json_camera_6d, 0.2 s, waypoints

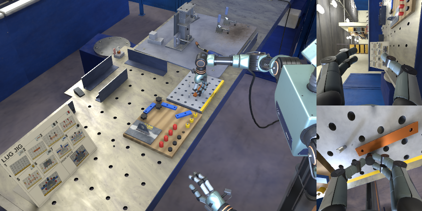R 264 -91 1926, 5 74 67, 79 -45 43, 14, tips 0 -16 144, 12 15 146, -12 14 146. L 137 300 1193, -63 -52 57, -2 75 66, 55, tips 0 37 145, 12 -35 146, -12 -35 146. Base. Camera 1283, -3 -74 -67
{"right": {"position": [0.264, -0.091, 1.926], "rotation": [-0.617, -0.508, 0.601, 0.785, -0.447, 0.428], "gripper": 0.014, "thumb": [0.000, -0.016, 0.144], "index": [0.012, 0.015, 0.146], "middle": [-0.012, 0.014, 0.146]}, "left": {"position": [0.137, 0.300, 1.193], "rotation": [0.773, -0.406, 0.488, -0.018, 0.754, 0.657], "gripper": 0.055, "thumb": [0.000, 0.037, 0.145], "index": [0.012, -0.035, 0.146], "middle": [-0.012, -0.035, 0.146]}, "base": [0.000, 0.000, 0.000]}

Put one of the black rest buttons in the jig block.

{"right": {"position": [0.265, -0.087, 1.930], "rotation": [-0.619, -0.506, 0.600, 0.783, -0.451, 0.427], "gripper": 0.000, "thumb": [0.000, 0.001, 0.136], "index": [0.012, 0.000, 0.140], "middle": [-0.012, 0.002, 0.141]}, "left": {"position": [0.137, 0.300, 1.193], "rotation": [0.773, -0.406, 0.487, -0.018, 0.754, 0.657], "gripper": 0.056, "thumb": [0.000, 0.037, 0.145], "index": [0.012, -0.036, 0.146], "middle": [-0.012, -0.036, 0.146]}, "base": [0.000, 0.000, 0.000]}
